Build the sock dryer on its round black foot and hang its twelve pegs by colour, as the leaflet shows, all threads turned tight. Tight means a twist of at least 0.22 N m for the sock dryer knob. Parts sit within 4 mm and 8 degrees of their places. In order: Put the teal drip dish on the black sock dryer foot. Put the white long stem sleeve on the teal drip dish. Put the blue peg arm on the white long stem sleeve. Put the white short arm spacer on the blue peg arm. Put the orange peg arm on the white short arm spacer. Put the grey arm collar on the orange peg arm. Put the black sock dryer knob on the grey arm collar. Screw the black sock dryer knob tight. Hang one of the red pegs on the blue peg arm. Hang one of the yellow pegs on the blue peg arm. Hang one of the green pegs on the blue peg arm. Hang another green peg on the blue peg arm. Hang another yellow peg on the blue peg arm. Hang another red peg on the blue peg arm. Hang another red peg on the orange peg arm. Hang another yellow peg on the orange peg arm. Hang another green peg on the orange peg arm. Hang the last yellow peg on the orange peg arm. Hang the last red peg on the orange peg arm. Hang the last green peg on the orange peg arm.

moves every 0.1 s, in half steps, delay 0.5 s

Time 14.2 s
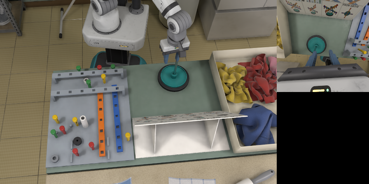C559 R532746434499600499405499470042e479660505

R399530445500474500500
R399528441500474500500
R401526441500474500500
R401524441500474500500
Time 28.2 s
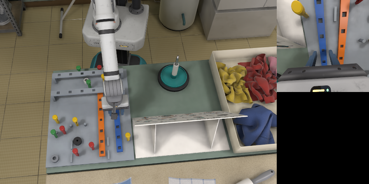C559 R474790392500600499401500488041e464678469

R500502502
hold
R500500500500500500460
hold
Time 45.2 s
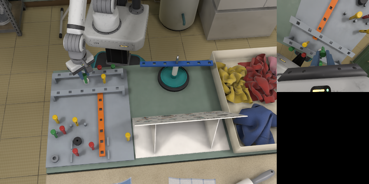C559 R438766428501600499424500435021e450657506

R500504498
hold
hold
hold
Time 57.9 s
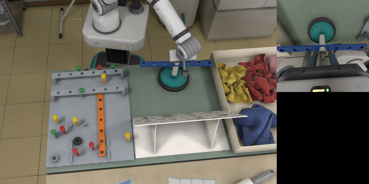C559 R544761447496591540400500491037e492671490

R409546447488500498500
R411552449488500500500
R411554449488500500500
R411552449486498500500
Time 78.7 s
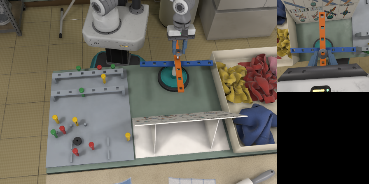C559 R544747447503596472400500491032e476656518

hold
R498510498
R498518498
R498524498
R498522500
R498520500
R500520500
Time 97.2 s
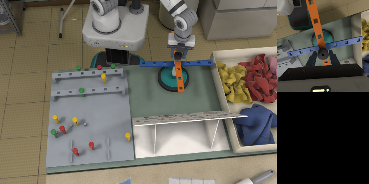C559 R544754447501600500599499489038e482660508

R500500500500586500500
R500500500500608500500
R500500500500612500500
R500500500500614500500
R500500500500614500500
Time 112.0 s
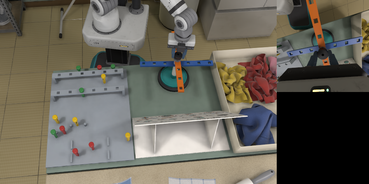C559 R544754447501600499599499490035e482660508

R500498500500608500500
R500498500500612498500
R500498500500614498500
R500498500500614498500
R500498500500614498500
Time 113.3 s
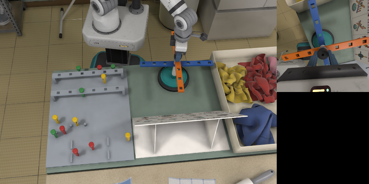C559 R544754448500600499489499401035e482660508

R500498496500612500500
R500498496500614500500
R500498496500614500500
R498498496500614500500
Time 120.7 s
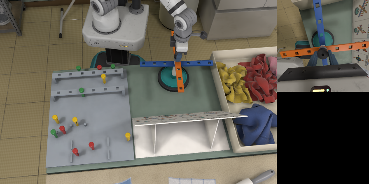C559 R544754448501600499489499401035e482660508

R500498496502614500500
R500498496502612500500
R500498496500612500500
R498498496500614500500
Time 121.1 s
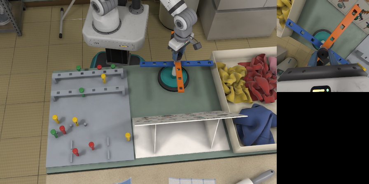C559 R544754448501600499421500438035e482660508

R498498496500614500500
R498498496500614500500
R498498496500614500500
R498498498500614500500
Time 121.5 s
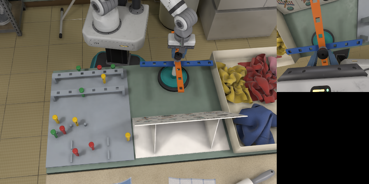C559 R544754448501600500400501503035e482660508

R498498498500612500500
R496498498500612500500
R496498498502614500500
R496498498502590500500
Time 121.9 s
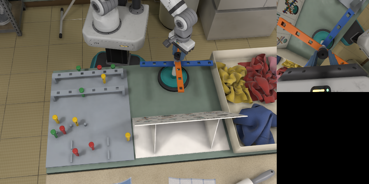C559 R544754448501600499440501580035e482660508

R498496500500548500500
hold
hold
hold
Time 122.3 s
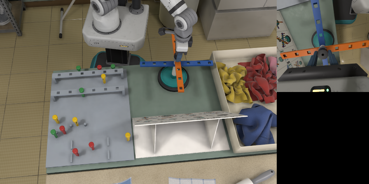C559 R544754448501600499505501600035e482660508

R498496500502500500511
hold
hold
hold
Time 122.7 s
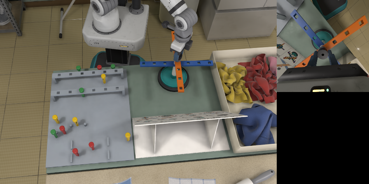C559 R544754448501600499553500585035e482660508

hold
R500502500
R498502500500476500500
R500500500500434500500
R500500500498400500500
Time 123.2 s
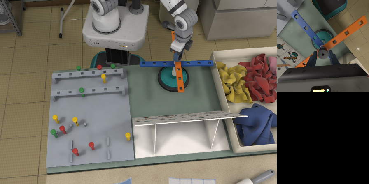C559 R544754447501600499553500585044e482660508

R500500500498388500500
R500500502500386500500
R500498500500388500500
R500500500500388500500
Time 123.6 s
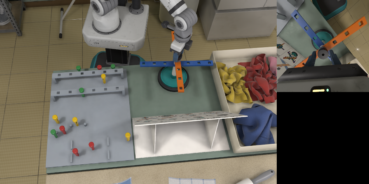C559 R544754447501600500552500585046e482660508

R500500500500386500500
R500500500500386500500
R500500500500388500500
R498498500500388500500
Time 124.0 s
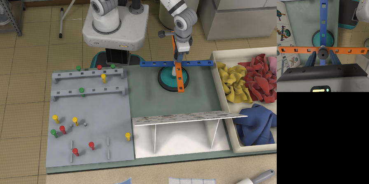C559 R544754448501600499477501597046e482660508

R500498500500386500500
R500500500500386500500
R500500500500386500500
R500500500500388500500
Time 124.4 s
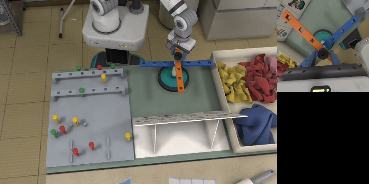C559 R544754447501600499415501552046e482660508

R500500500498388500500
R500500500498388500500
R500500500500386500500
R500498500500386500500
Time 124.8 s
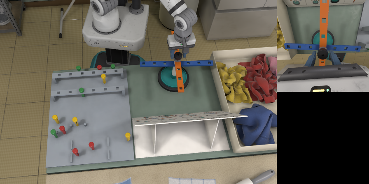C559 R544754447501600500401501485046e482660508

R500500500500386500500
R500500502498388500500
R500500500500388500500
R500500500500388500500
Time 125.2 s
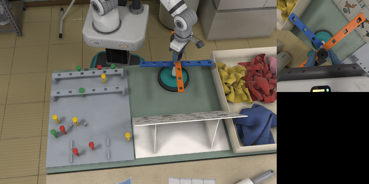C559 R544754447501600499449500414046e482660508

R500500500500386500500
R500500500498386500500
R500498500498386500500
R500498500500412500500
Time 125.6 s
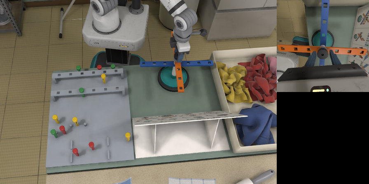C559 R544754448501600499526499403046e482660508

R500500500500454500500
R500500500500486500500
hold
R498500500500500500460
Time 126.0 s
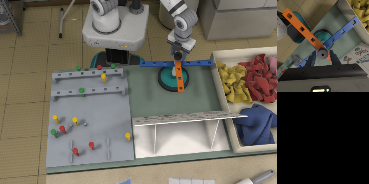C559 R544754448501600499587499451046e482660508

R500500500500500500460
R500500500500500500460
R500500500500502500463
hold
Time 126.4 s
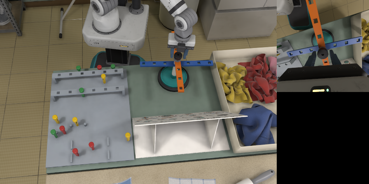C559 R544754447501600499599499489046e482660508

hold
R500500500500524500500
R500500500500566500500
R500500500500598500500
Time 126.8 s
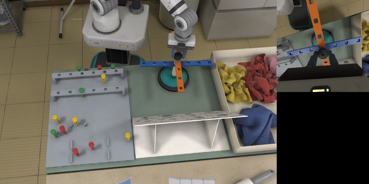C559 R544754447501600499599499490036e482660508

R500500500500612500500
R500498500500614500500
R500498500500614500500
R500498500500612500500
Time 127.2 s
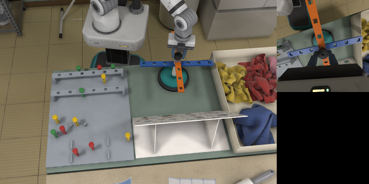C559 R544754447501600499599499484035e482660508

R502498500500614500500
R502498500500614500500
R502498498500614498500
R502498498500614498500
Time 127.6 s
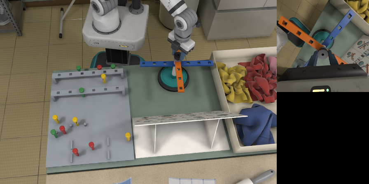C559 R544754447501600499570499429035e482660508

R502498498500614500500
R502498498500614500500
R500498498500612498500
R500498496500612498500
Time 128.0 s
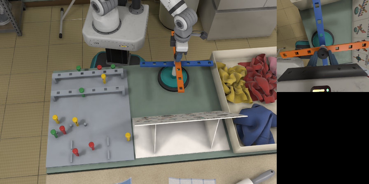C559 R544754448500600499488499401035e482660508

R500498496500614500500
R500498496500614498500
R500498496500614498500
R498498496500614500500
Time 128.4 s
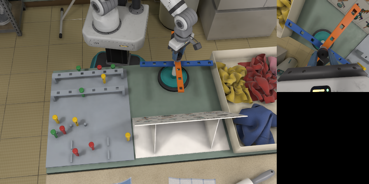C559 R544754448500600499421500439035e482660508

R498498496500616500500
R498498496500616500500
R498498498500616500500
R500498500500592500500
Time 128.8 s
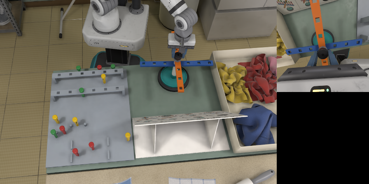C559 R544754448500600500401501514035e482660508

R500498500500550500500
hold
hold
hold
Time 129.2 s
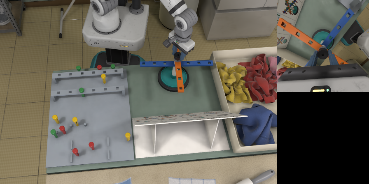C559 R544754448501600500440501580035e482660508

hold
hold
R502496500
hold
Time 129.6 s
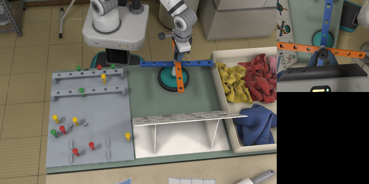C559 R544754448501600500476501597034e482660508

hold
R502496500500502500512
hold
hold
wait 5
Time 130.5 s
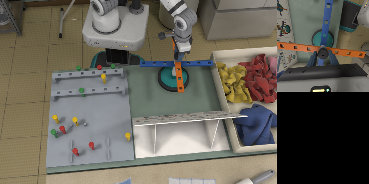C559 R544754448501600499477501597043e482660508

R498502500
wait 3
R500488500
R500474500
R496460496
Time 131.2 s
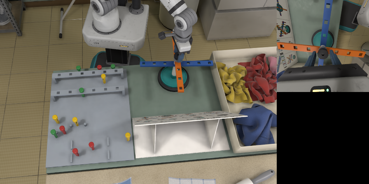C559 R544754448501600500478501597046e482660508

R488452490500496500491
R465460464500492500500
R441476441500490500500
R425502423500490500500
R423520421500490500500
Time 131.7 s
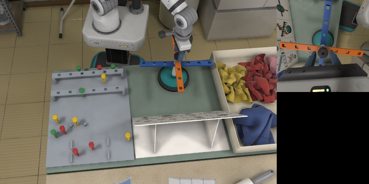C559 R544751448501600500478501597046e482660509

R425530421500490502500
R425532421498490502500
R425532421498492502500
R425530421498492500500
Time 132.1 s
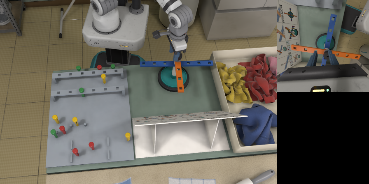C559 R535744439501600500473501596037e478659508

R425532421500492500500
R423532421500490500500
R423530421500490500500
R425526419498492500500
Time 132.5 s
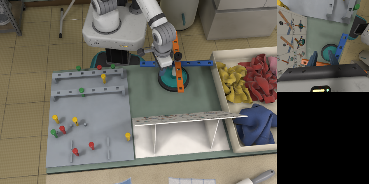C559 R522749425501600500467500594037e476661500

R425526419498492502500
R425526419498492502500
R425526419500492500500
R425524419500492500500
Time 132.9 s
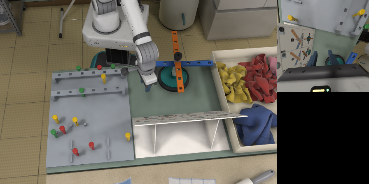C559 R504756407501600500460500592037e473665490

R423524419498492500500
R423522419498490502500
R423520419498490500500
R423520419500492500500
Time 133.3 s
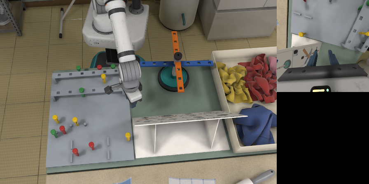C559 R489762390500600499455501589037e469672478

R419518423500492500500
R419516427498492502500
R423514437498492500500
R433514449498494500500
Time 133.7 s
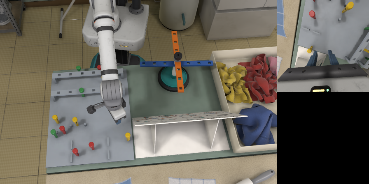C559 R475766376500600499450501587037e464681465

R458518469500496500500
R482520486
R496514498
hold
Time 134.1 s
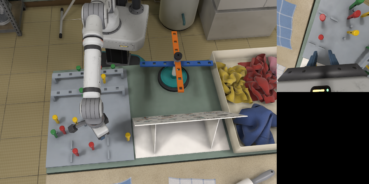C559 R457770359500600499444500583037e457696452

hold
hold
hold
hold
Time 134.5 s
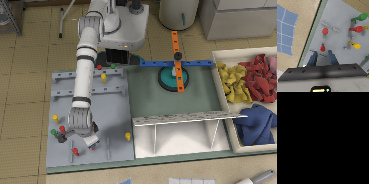C559 R449773353500600500442500581037e452707446

R502510500
R502520500
R502534500
R500536498498500502500
R500532500
R500522500
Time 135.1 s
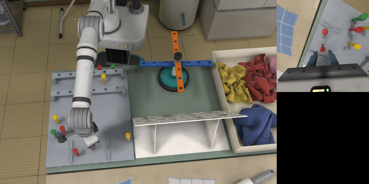C559 R449774353500600500442500582037e452707446

R500512500
hold
hold
R500498502500500500463
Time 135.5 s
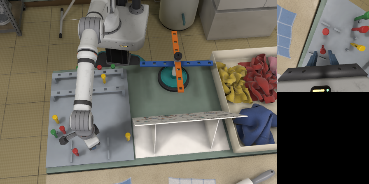C559 R449779353500600499442500582037e452708445

hold
hold
hold
hold
